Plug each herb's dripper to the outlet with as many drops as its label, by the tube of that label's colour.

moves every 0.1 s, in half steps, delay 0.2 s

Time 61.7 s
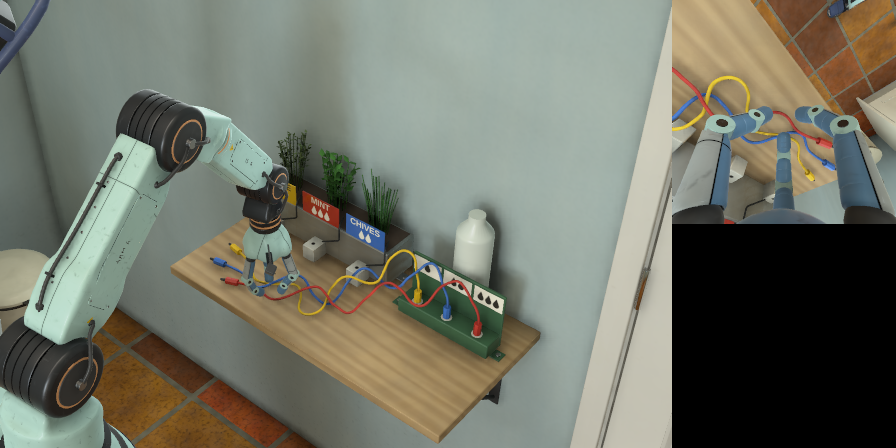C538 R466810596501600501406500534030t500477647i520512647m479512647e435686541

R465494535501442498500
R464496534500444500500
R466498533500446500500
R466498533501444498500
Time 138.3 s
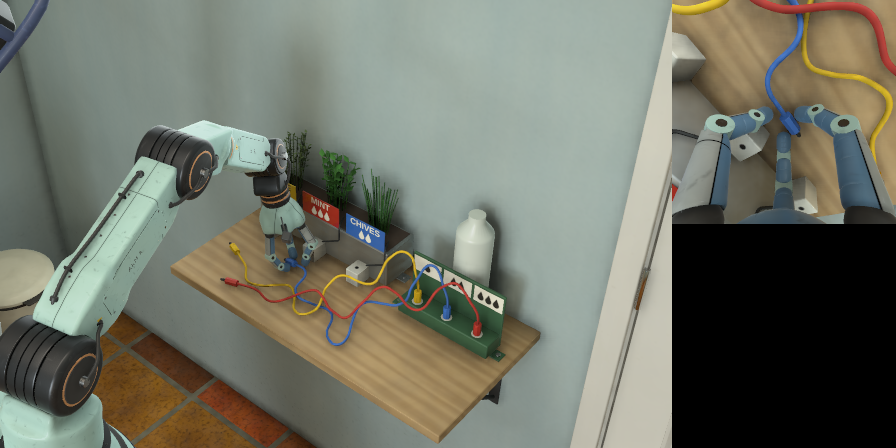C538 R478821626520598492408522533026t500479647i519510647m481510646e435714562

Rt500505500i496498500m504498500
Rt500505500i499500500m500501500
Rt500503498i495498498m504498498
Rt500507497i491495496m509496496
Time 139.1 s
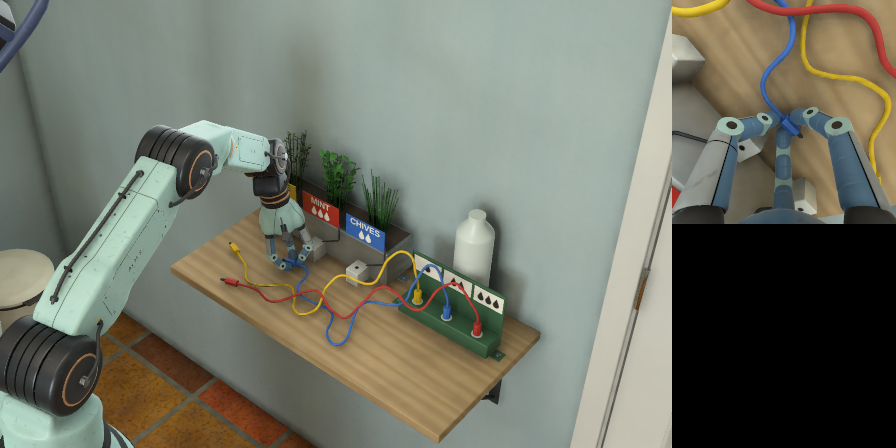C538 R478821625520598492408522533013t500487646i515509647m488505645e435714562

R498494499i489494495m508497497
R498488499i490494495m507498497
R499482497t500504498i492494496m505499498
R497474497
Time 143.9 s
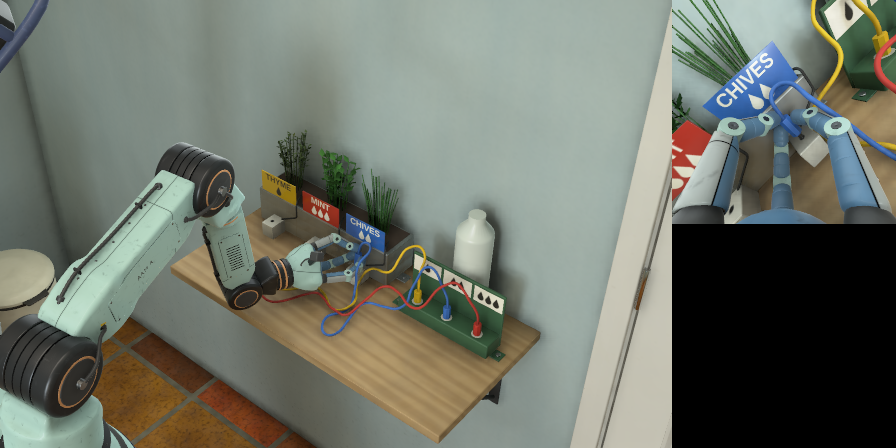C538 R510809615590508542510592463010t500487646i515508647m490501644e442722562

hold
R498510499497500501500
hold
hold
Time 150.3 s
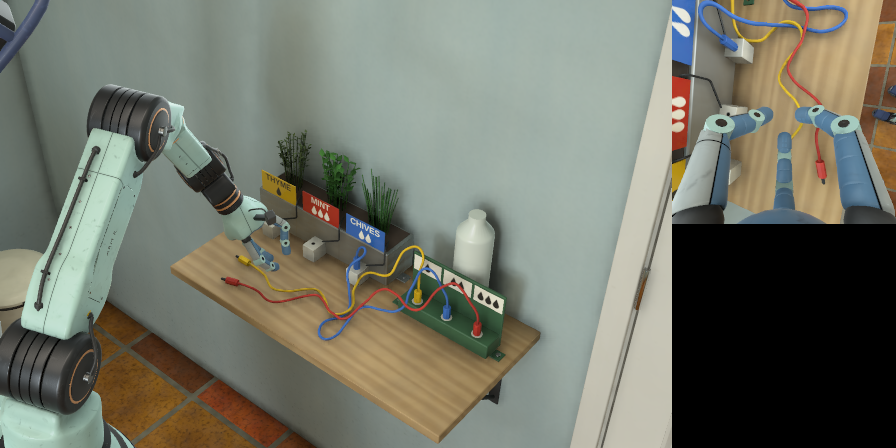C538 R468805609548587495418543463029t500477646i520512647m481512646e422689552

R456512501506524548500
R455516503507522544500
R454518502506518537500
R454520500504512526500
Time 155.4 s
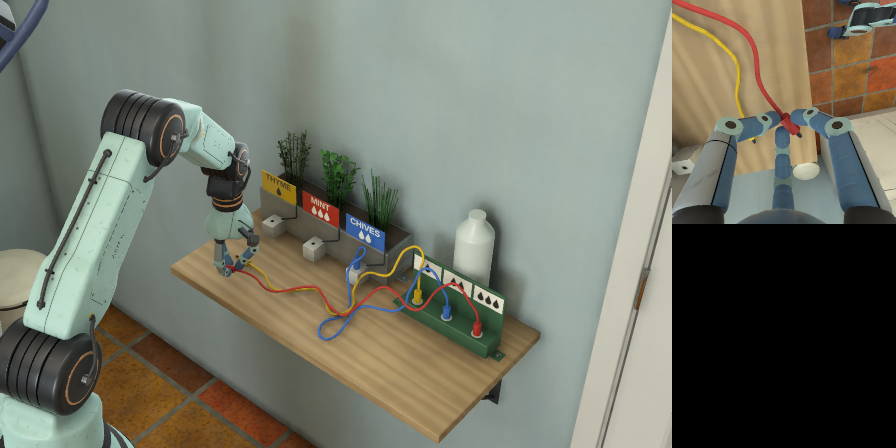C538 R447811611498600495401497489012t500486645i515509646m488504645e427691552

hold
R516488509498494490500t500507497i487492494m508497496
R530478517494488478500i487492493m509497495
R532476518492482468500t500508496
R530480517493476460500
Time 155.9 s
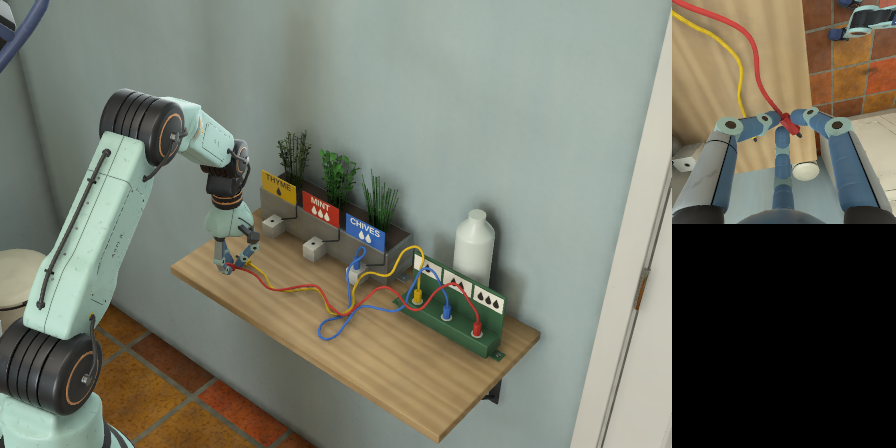C538 R449809612503600494401502486012t500487645i514509647m489504644e425691552

R529482519495474455500
R529482519496474453500
R532484518497472451500
R533488519501472451500
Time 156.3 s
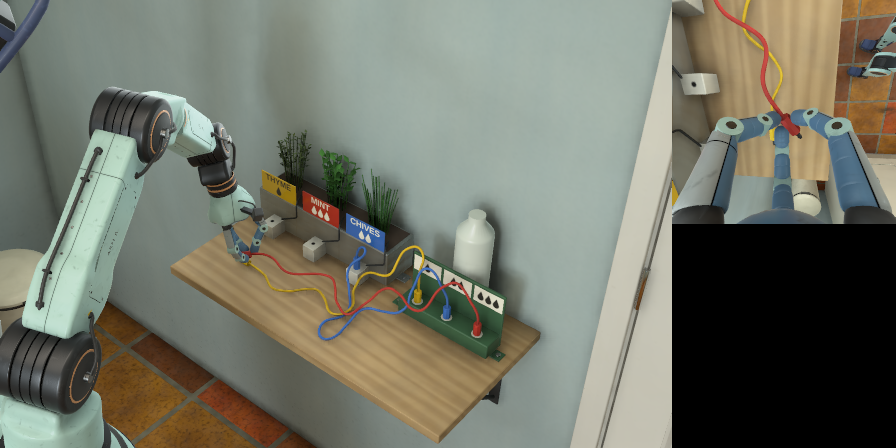C538 R455805615529595492408525471011t500487645i514509647m489503643e421691554

R535492519504472450500
R535496519507472449500
R533500519509470449500
R536502518512470451500
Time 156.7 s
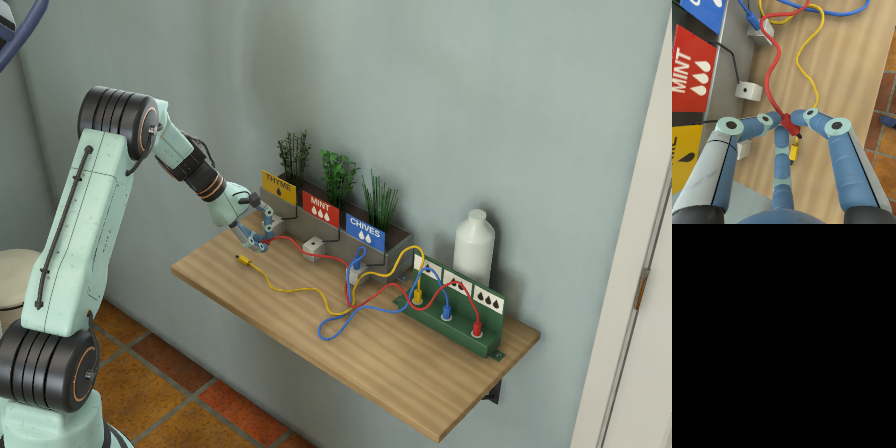C538 R464802619561579501430555454011t500487645i514510647m490503643e416692556

R536504518515472454500
R536506518515472454500
R536510518518472453500
R536510518521472457500
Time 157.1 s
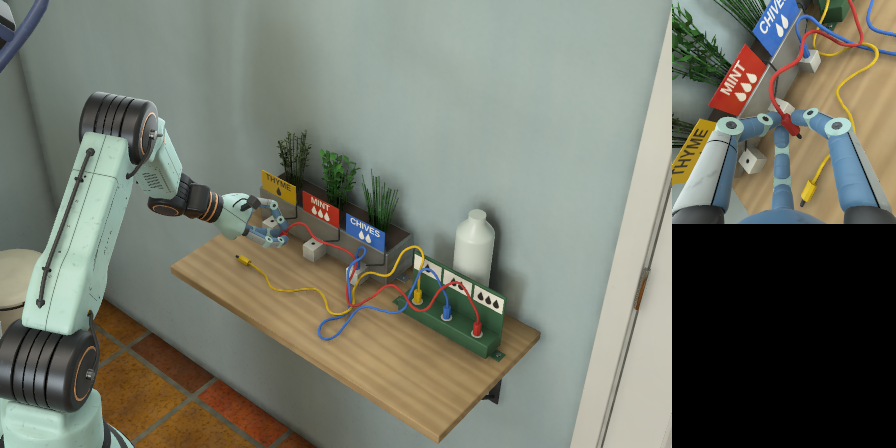C538 R472801624583552521465578448011t500487645i514510647m489503643e415697560

R533512519520474463500
R533514519520478469500
R532516522515484476500
R529516523509490484500
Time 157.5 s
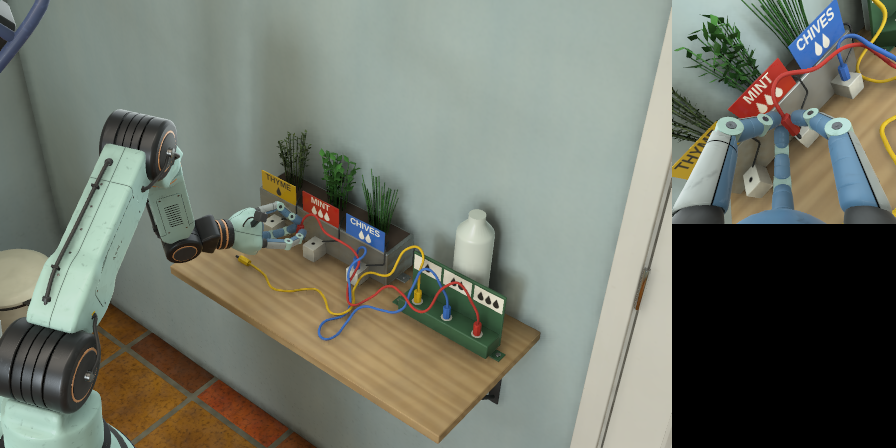C538 R480802629588520543501589455011t500488645i514510647m489503643e421709566

R516512513
hold
hold
R499504497499500497500
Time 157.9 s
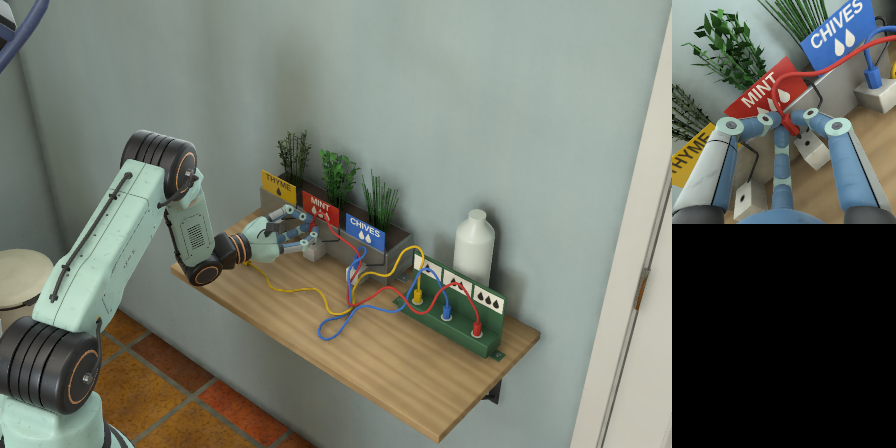C538 R486805633586506551516591463011t500488645i514510647m489503643e427720568

R499510497497500497500
R498514495497498497500
R498514495497498497500
R500512500497500497500
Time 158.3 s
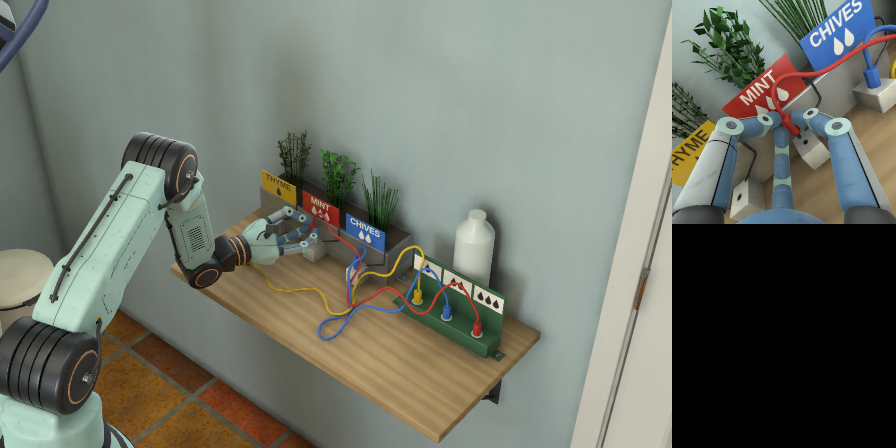C538 R486806633586505551517591462011t500488645i514510647m489503643e427722569

R502510505
R504508506
R505506504
R502506501
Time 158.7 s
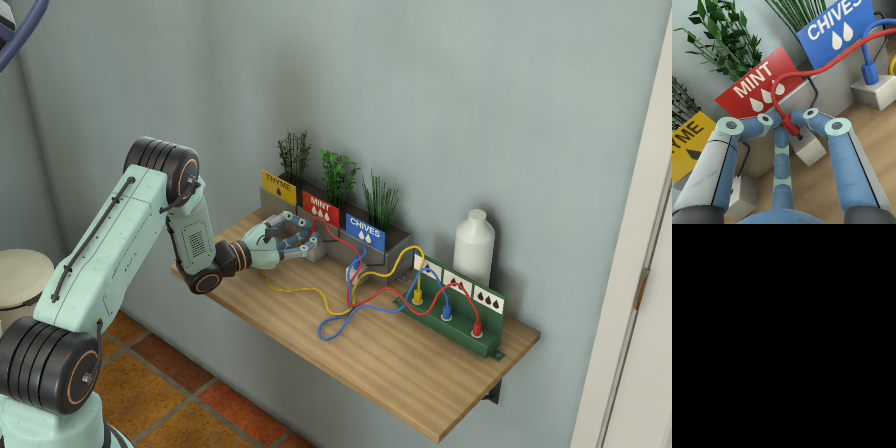C538 R486808633585505552519590460011t500488645i514510647m489503643e427724569

R498508499
R496510498
R496510498
R499510497
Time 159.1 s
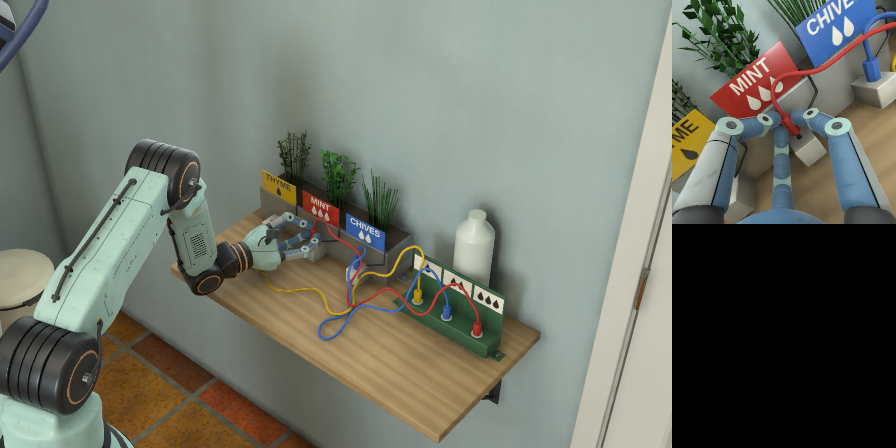C538 R486809633585504552519590461010t500487645i514509647m490502643e427725570

hold
hold
R500506500
Rt500513494i482490489m511498494
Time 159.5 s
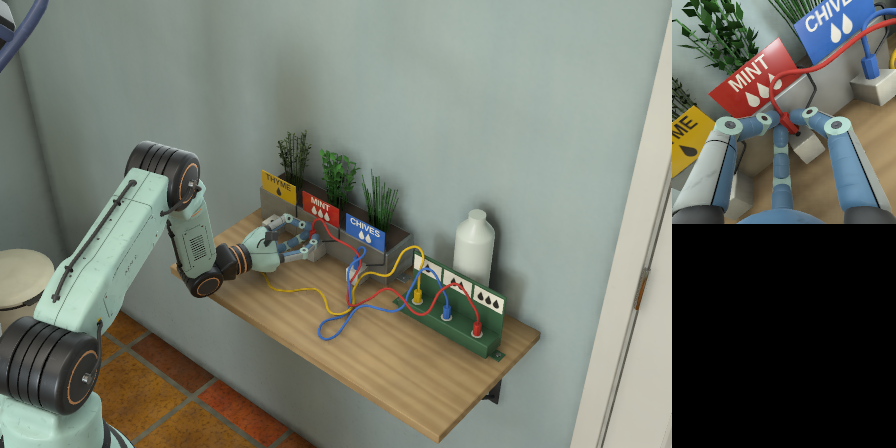C538 R486810633585504552520590461011t500486645i515508647m491501643e427726570

R501510498t500525485i467482474m525490481
R501514498t500536472i456476454m537484462
R501518498t500537469i455475450m538484459
R500520500t500536470m536487461
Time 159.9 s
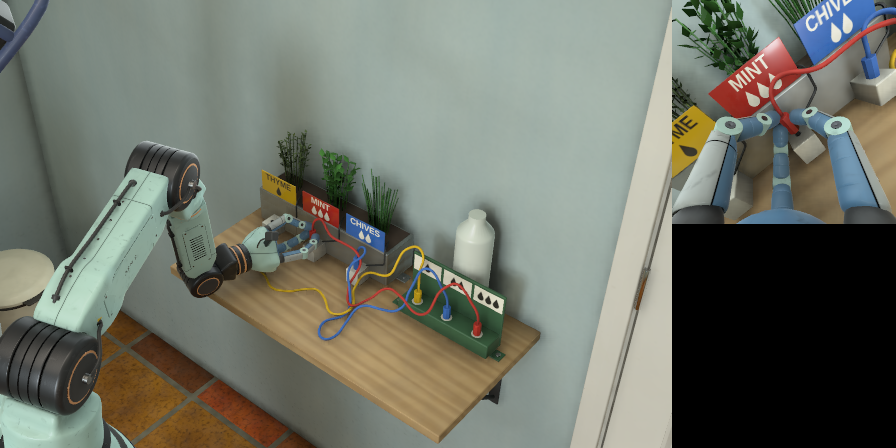C538 R486810633585504552520590461008t500488645i514508646m492497641e427727570

R499524502m536489462
R499526502
R499530502
R501528503
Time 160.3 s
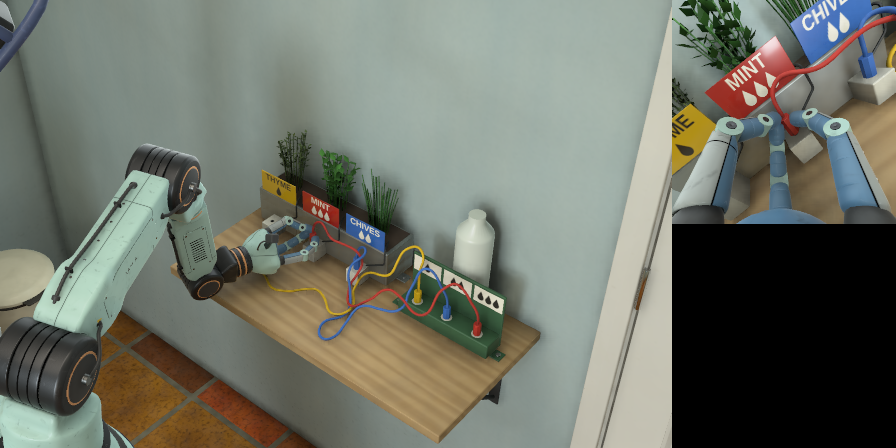C538 R486811633586503552520590461008t500488645i513508646m493494640e427728570

R499530502
R499532502
R499532502
R499530502
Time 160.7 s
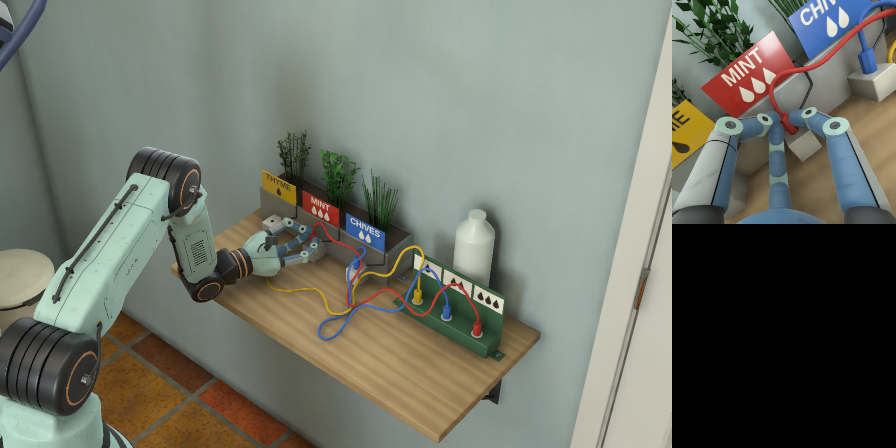C538 R486812633586502552521590462009t500486645i513507646m494492640e427730571

R499522502
R500512500
R500506500
R499500502
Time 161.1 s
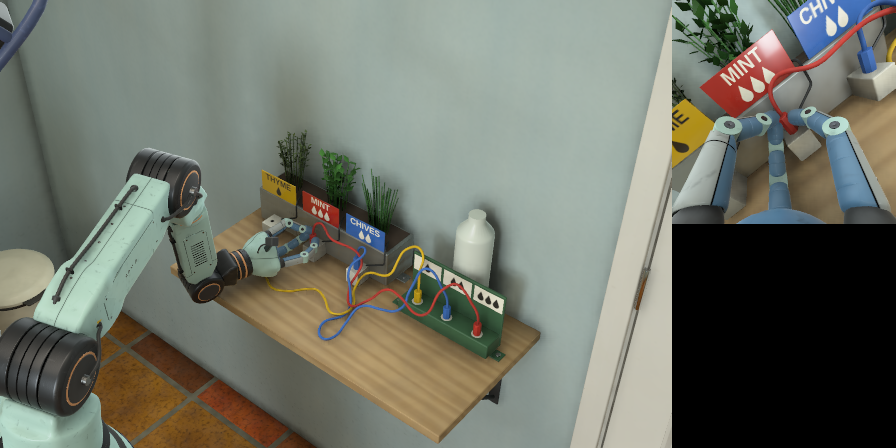C538 R486813633586502552521590462010t500486645i513506646m494492640e427730571

R499500502
hold
hold
Rt500533475i460475457m532489467
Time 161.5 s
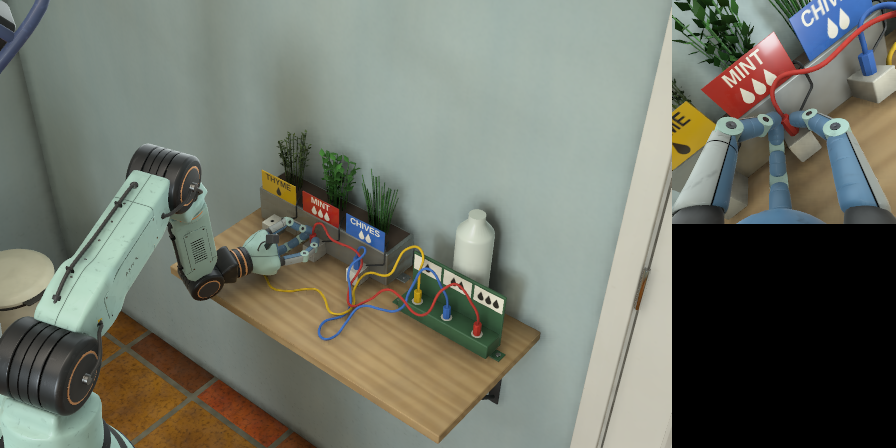C538 R486812633586504552520590460008t500488644i512509646m493493640e427727570

Rt500518488i475483479m517496486
Rt500497499i498497497m495508502
Rt500489502i508503501m485514506
Rt500488503i509503502m482517508
Rt500490503i509503502m483516507
Rt500497501i504502501m491512503
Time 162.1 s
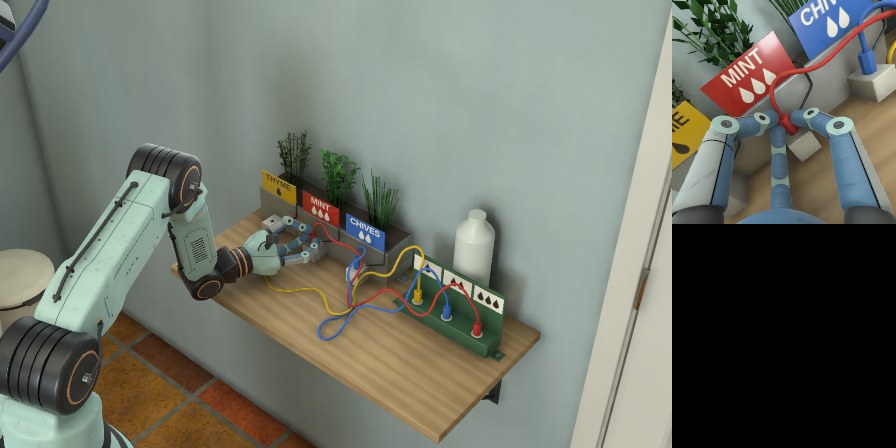C538 R486812633585505552519590460018t500482645i516510646m486501643e427728570

Ri501500500m494511502
Rt500502500i499500500m500509501
R501500498m503507500
R500498496m505506500
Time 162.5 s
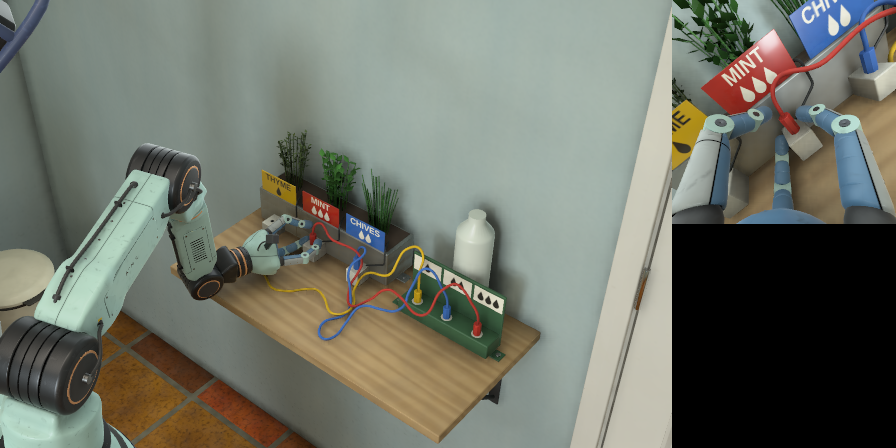C538 R486812633585505552519590461036t500476647i521512647m473512648e427728570

R499494493m506505499
R492490488m508503499
R485486485m510502498
R476482481497504503500m512500498
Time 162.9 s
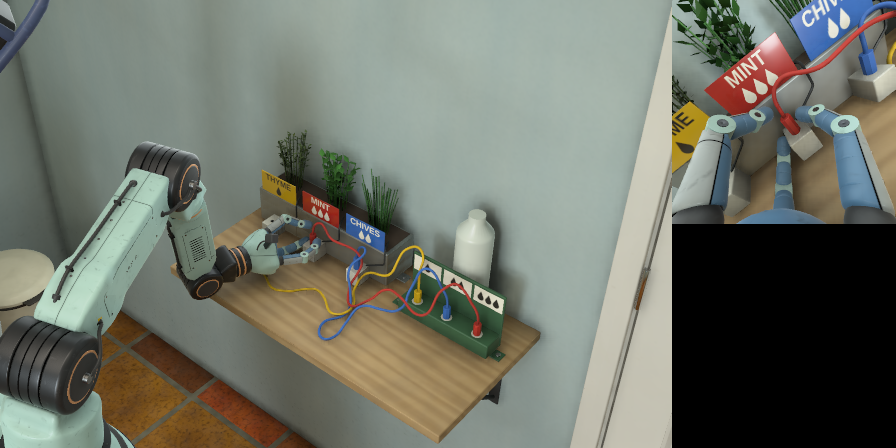C538 R485811632585505552519590461036t500477647i521512647m472516649e427727570

R464478478493510510500m512498497
R460476481488518519500m511497497
R465480490484528528500m501496499
R474484495481534535500m497496501
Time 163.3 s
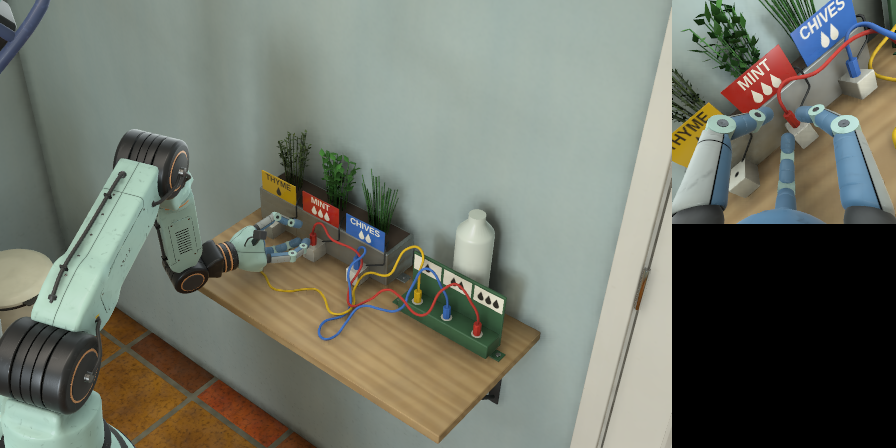C538 R479807628587511548512589457030t500477647i521512647m483516646e423720569

R477488499481536540500m496497501
R476490501485534541500m497499501
R476490501488534543500
R476490501490536544500m499500500
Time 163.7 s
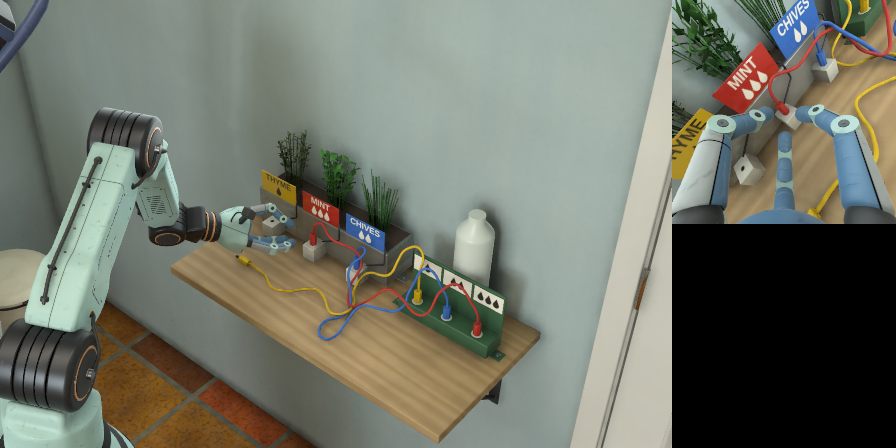C538 R473805626589539523477582447029t500477647i520512647m481512647e415707567

R478494501494536545500
R477496503496534544500
R479498504498534545500
R480500502502536546500
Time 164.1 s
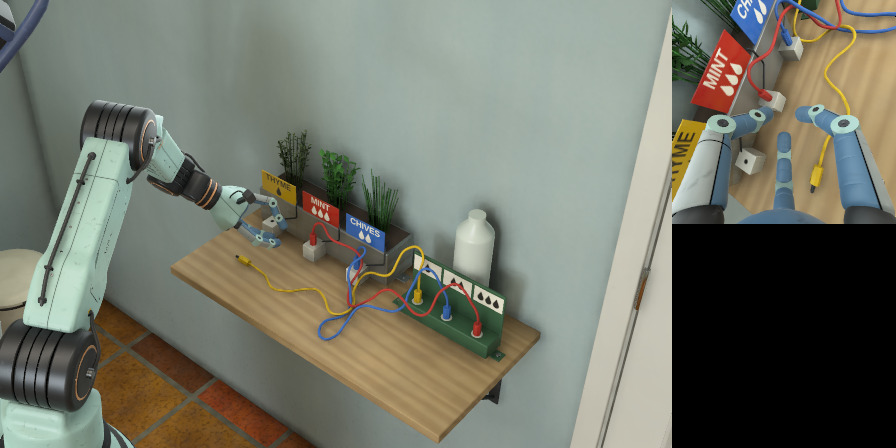C538 R467804626575566499440566454030t500477647i520512647m480512647e413703564

R480504502505534544500
R480506502508534543500
R478510500510534543500
R481512498512534542500
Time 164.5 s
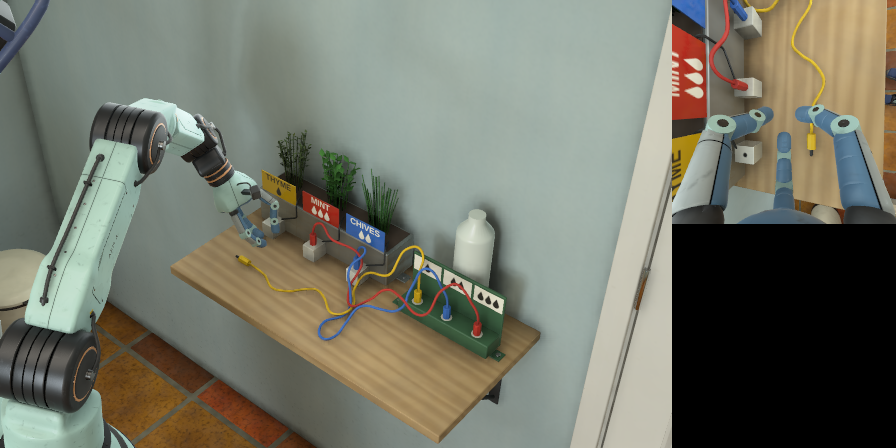C538 R461805627543589484411539478030t500477647i520512647m480512647e419704564

R483512499515534541500
R485512500517532538500
R485514500516528533500
R483516499513524525500
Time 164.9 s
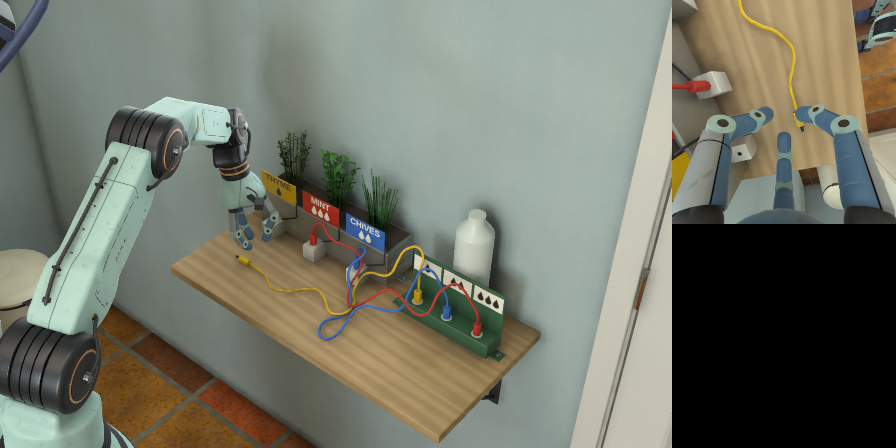C538 R456807628512599488401512504030t500477647i520512647m480512647e425705562

R478520500510516517500
R482518501506510511500
R491508501
hold
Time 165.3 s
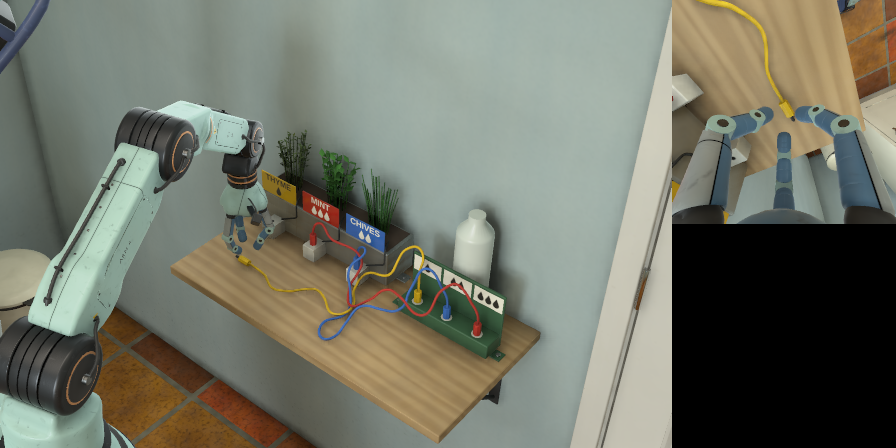C538 R452811628497600495401498517030t500477647i520512647m480512647e428704560

hold
hold
R502516501502500501500
R504532502
R504538502500502500500
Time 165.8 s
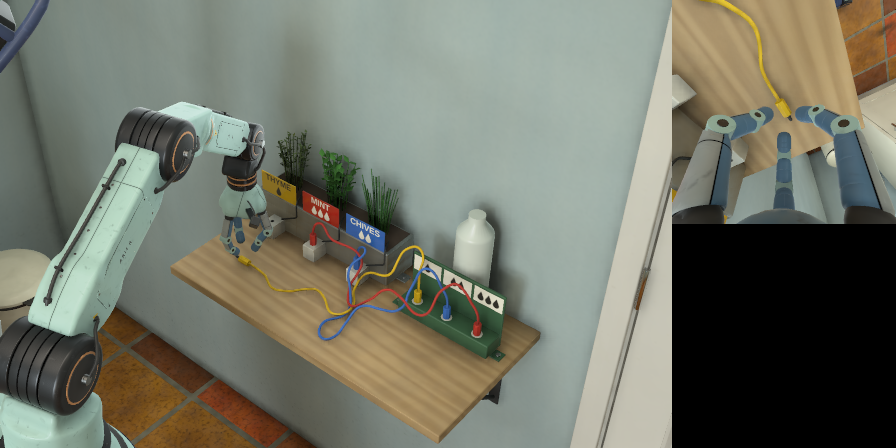C538 R452811628496600496402497518030t500477647i520512647m480512647e429704560

R502536501
R502530501
R500524500
R500512500
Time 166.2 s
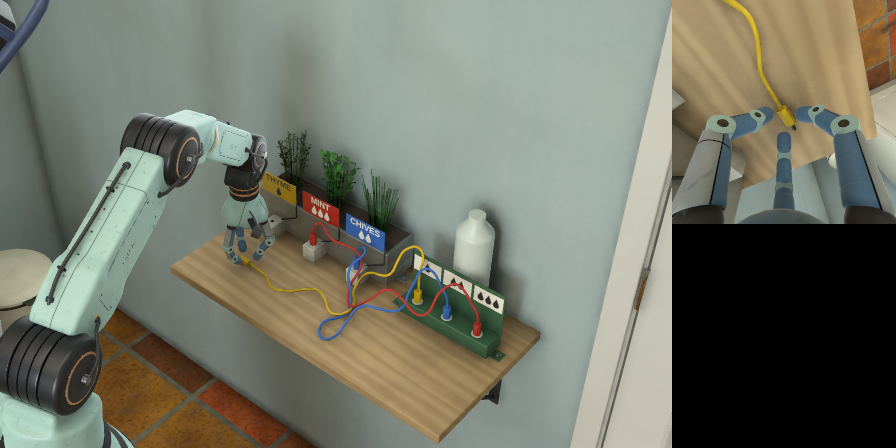C538 R452819628496600496402496519030t500477647i520512647m480512647e430709562

R500506500t500499500
R500506500500500500500
hold
Rt500504500i495497499m504497500
hold
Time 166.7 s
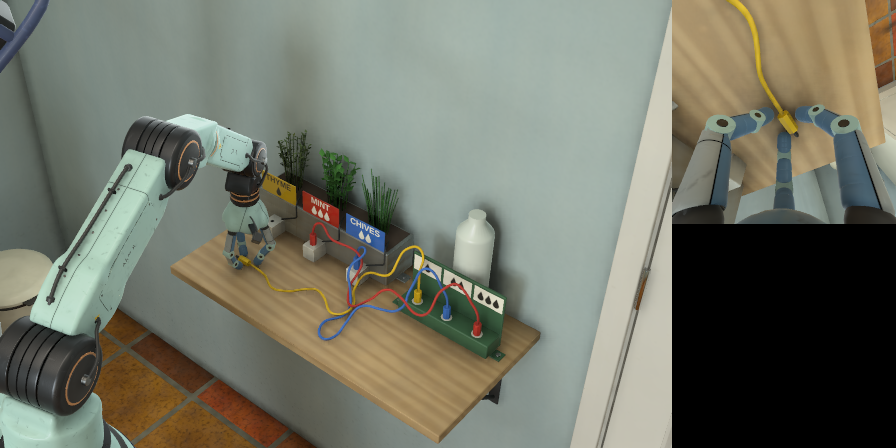C538 R453821628496600497402497519029t500478646i520512647m480512646e430710563

Ri495497500
Rt500504500i496498500m504498500
Rt500504500i500501500m504498500
Rt500504500i501501500m500501500
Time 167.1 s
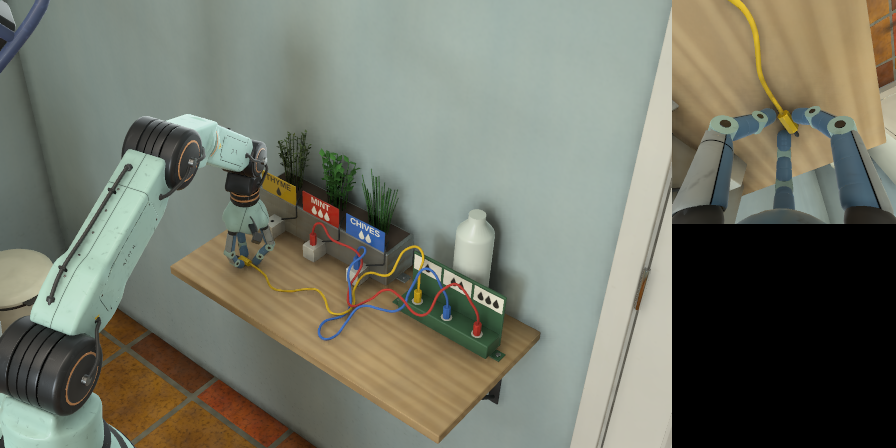C538 R453821628496600497402497519021t500481646i516509647m483510646e430710563

Rt500501499i496498498m502499499
Rt500503498i490494496m506497497
Rt500505497i487492494m510494495
Ri489493495m509495496
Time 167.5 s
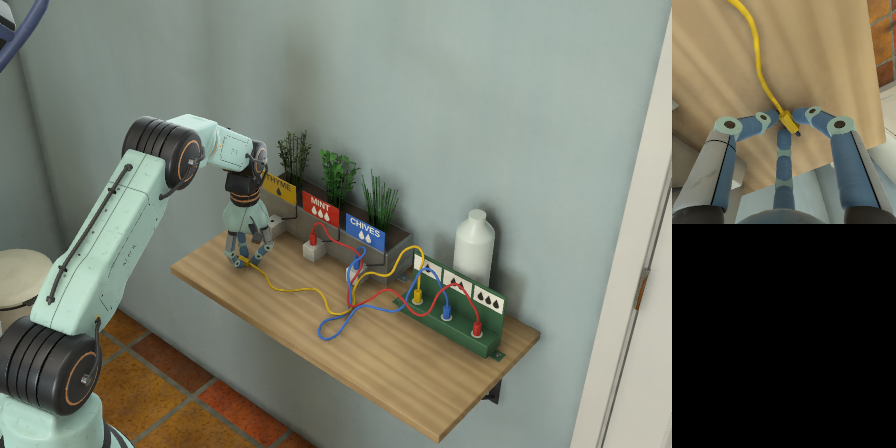C538 R453821628496600497402497519019t500484646i516510647m485509646e430710563

Rm507498497
Rt500505498m505501498
hold
hold
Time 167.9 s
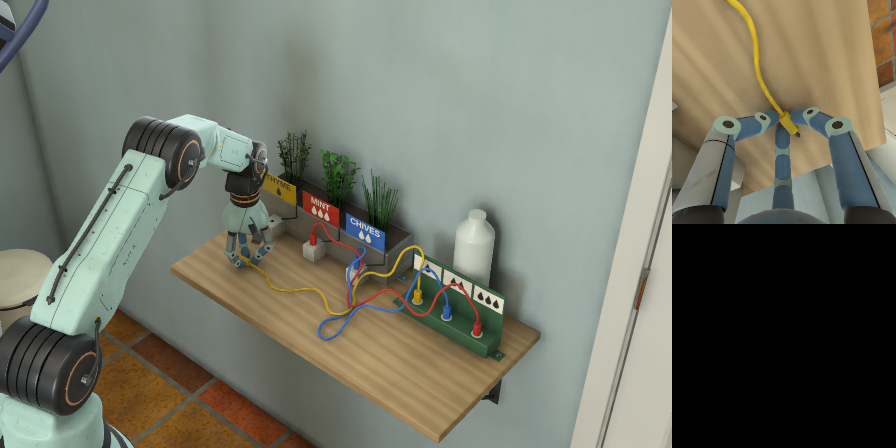C538 R453821628496600497402497519014t500485645i515509646m488505645e430710563

hold
Ri491492495m506501499
R498502499
R498500499
R498494499
R498488499t500504499i492493496m504503499
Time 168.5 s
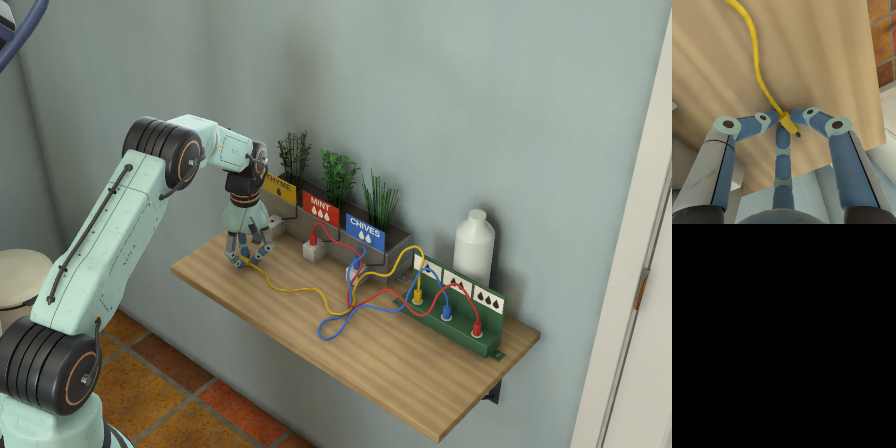C538 R453821628496600497402497519014t500485645i515508646m488506645e430710563

R499480497t500503499i493494496m502504500
R499474497
R497468497t500504499i491496497m504497498
R497464497
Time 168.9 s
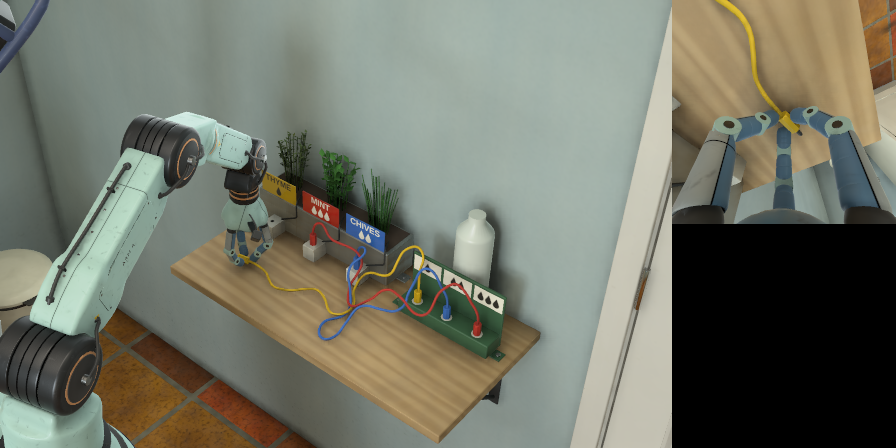C538 R452819628496600497402497519015t500485646i516508647m488508645e430708562

R497462497
R499476497
R498492499
hold
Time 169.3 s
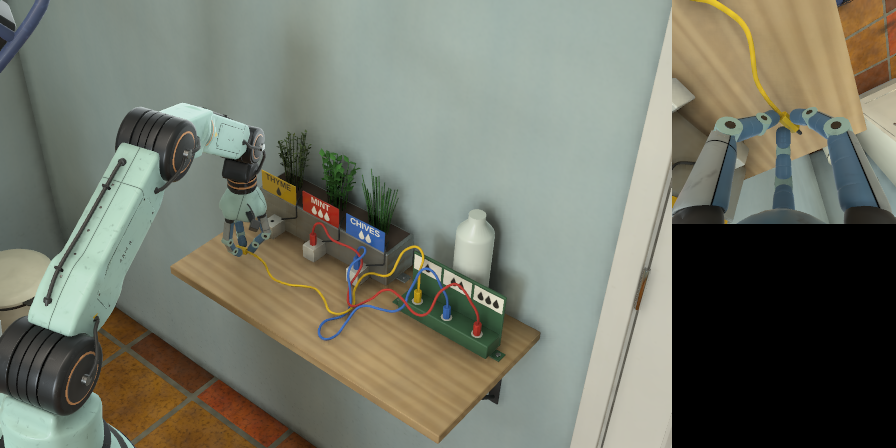C538 R452810627496600497402497519013t500485646i514508647m488505645e428703559

hold
R503518503
R506534507
R506538507
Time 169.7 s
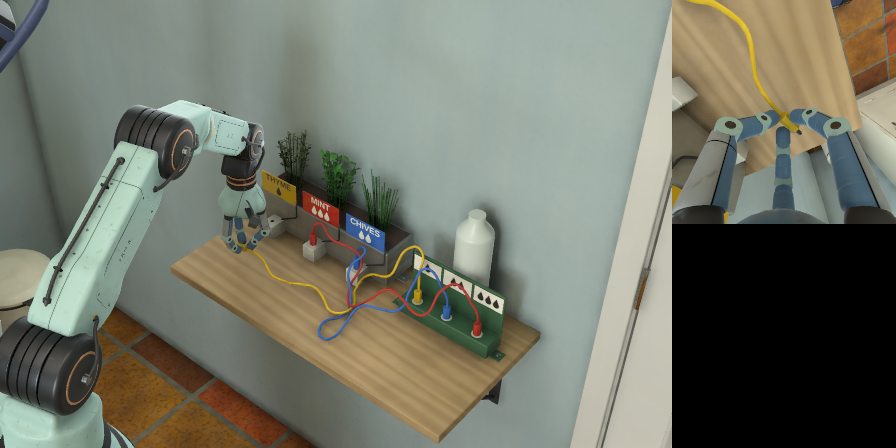C538 R452811627496600497402497519013t500485646i514508647m488505645e429704560

R503532503
R500526500
R500518500t500504498i491495496m504499498
R500510500
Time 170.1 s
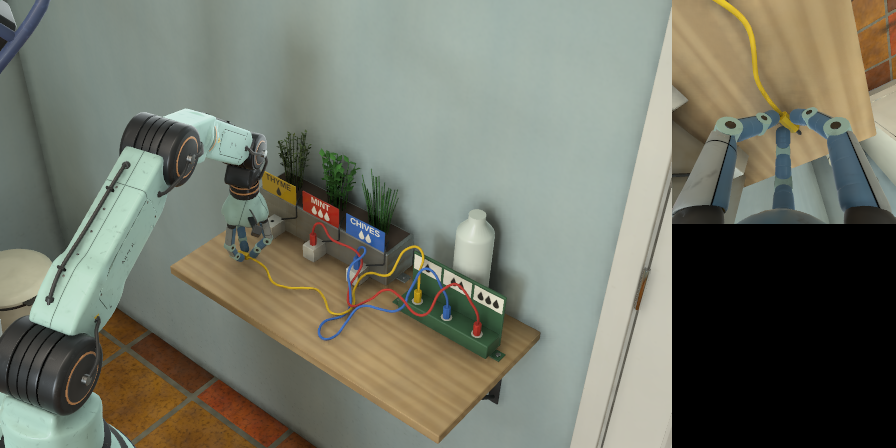C538 R453818628496600496402497519013t500485646i514508647m488505645e430708562

R500504500
hold
hold
Ri492495496
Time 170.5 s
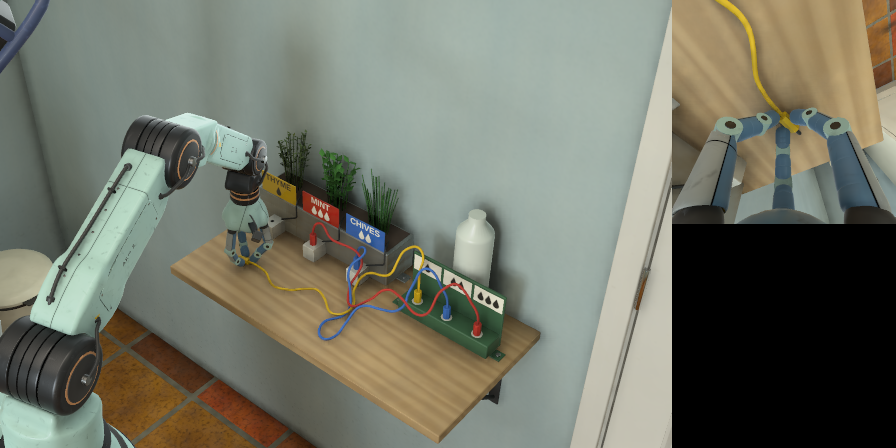C538 R453820628496600496402497519012t500486646i514508647m488505645e430709562

Rt500502499i495497497m502501500
Rt500497500i500499498m497503501
Rt500494501i503501500m494505502
Rt500494501i504502500m494505502
Rm495504501
Ri502501500m498502500
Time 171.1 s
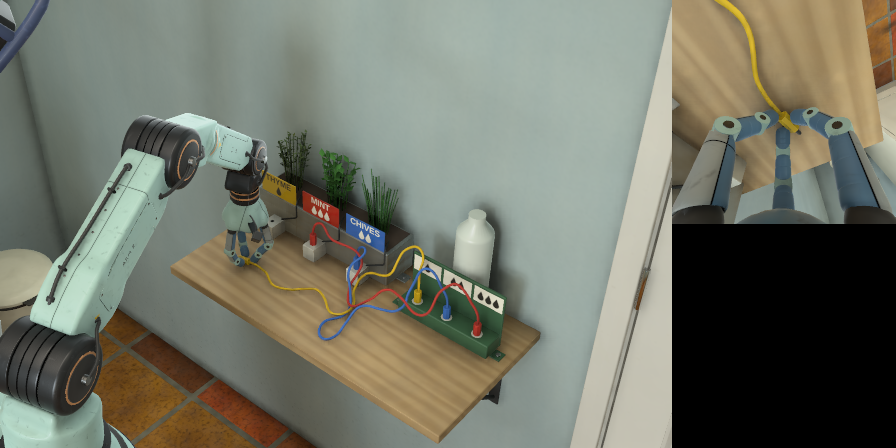C538 R453820628496600497402497519017t500483646i515509646m486507646e430709562

R500502500
R500504500
R500508500
R500508500
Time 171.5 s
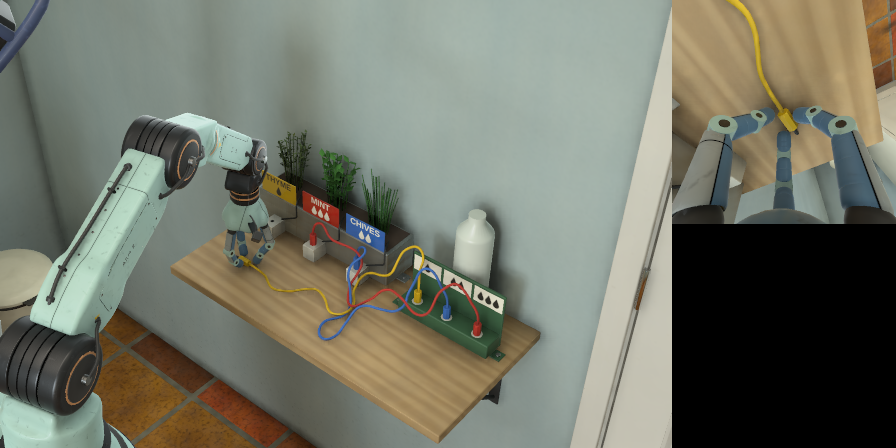C538 R453820628496600496402497519025t500479647i518510647m482510646e430709562

R500506500
hold
hold
R498506499498500495500t500504500i495498500m504498500
R496504498496500490500
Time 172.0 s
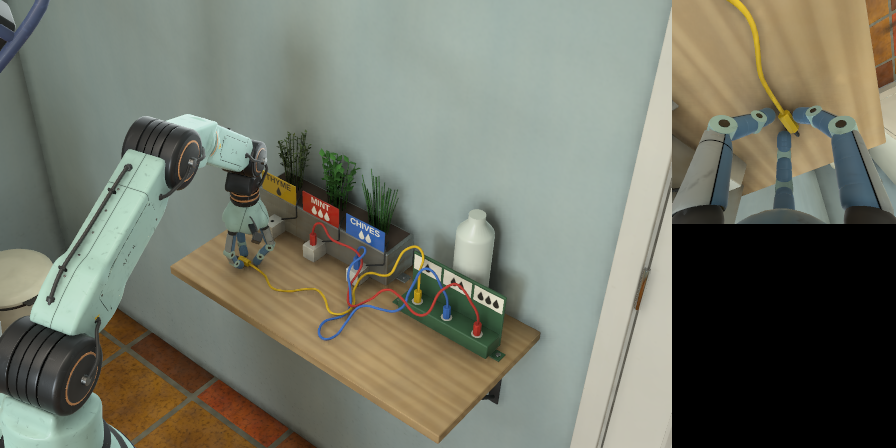C538 R453821628496600497402497519025t500480646i518510647m482511646e430710563

Rt500505500i495497500
Ri500500499m499501500
R501506498498500499500t500503498i495497497m504499498
R501508498t500506497i491495495m508496496
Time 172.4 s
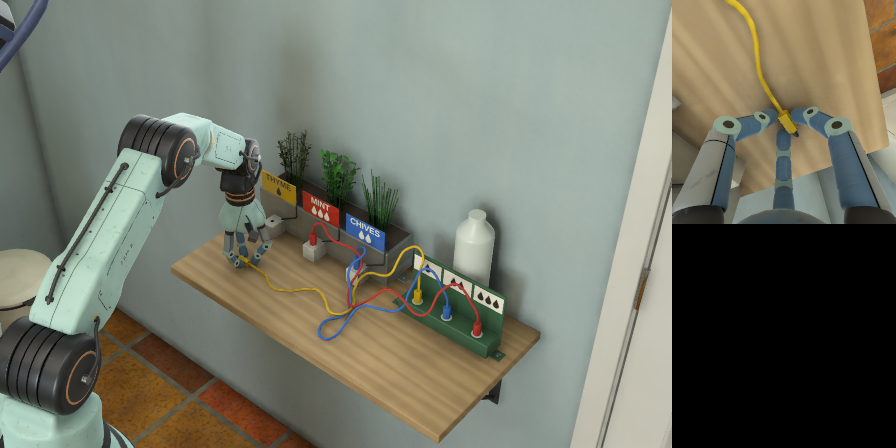C538 R452821628501600495402502519019t500483647i515509647m484509646e428709563

Rt500506497i489493495m510495496
R501506498m508496497
Rm506499498
Rm505501498
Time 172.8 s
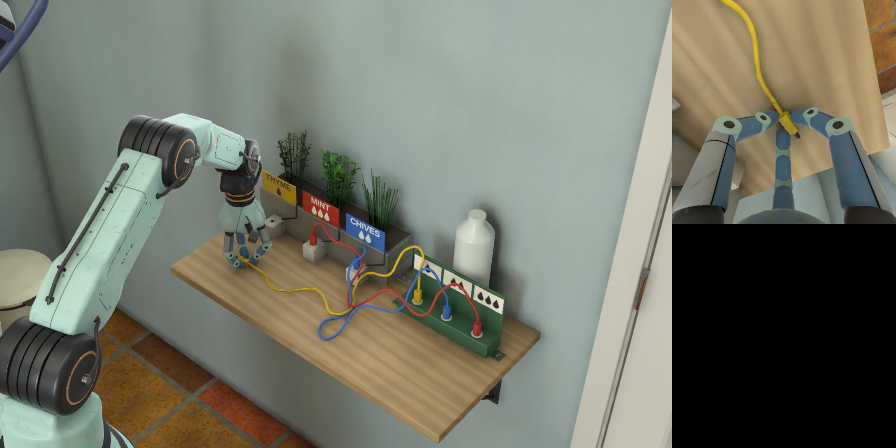C538 R452821628501600494402502519015t500485646i515509646m487506644e428710563

R500502500
R500498500
R501490498
R499482497t500503498i493494496m502503500
R499472497i493493496
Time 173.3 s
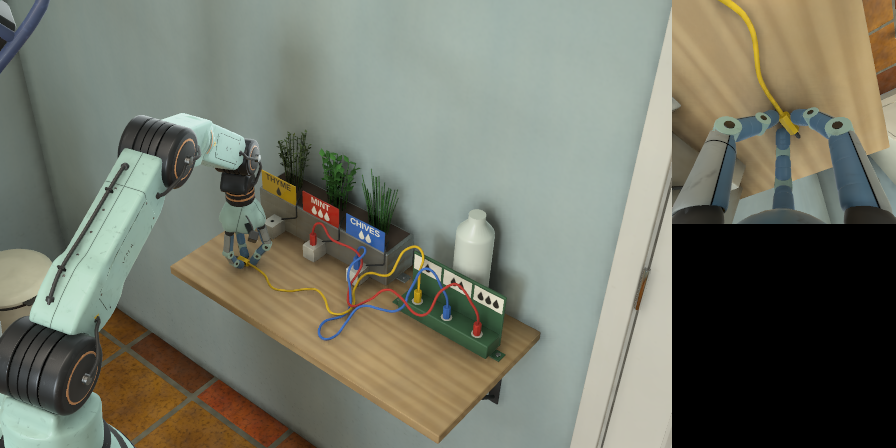C538 R452821628501600494402502519015t500485646i515509647m487506644e428710563

R497466497
R497462497t500503499i493496497m503498499
R497464497
R499476497
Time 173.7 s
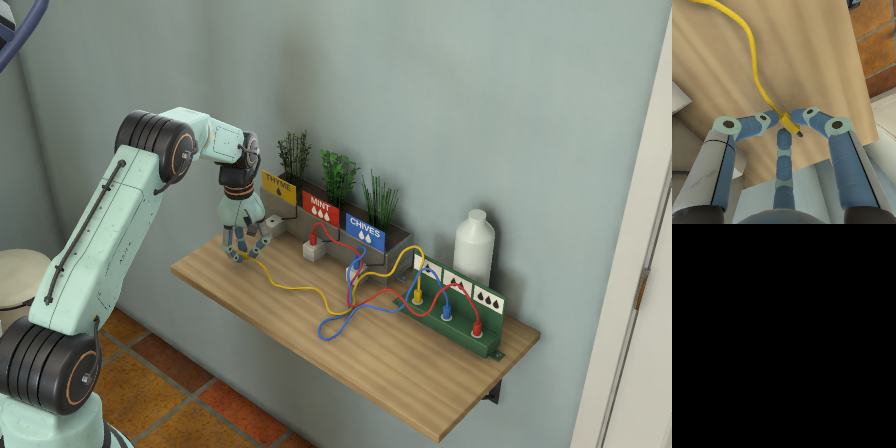C538 R452816627501600495402502519016t500485645i515508647m487508645e427706561

hold
hold
hold
R504488510500488500500t500504498i492495496m505498498
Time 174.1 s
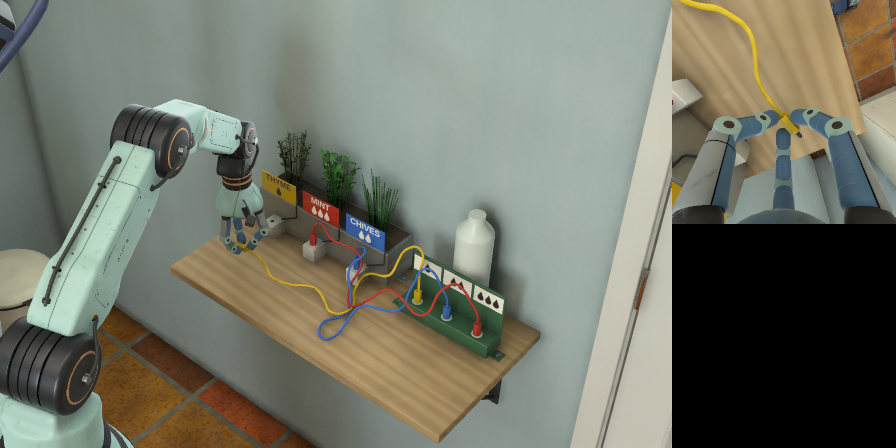C538 R452810627501600494402502519015t500485646i515509647m487507645e427702560

R508478521498474499500
R507476525497466492500
R505480524494462482500
R504482521491464470500
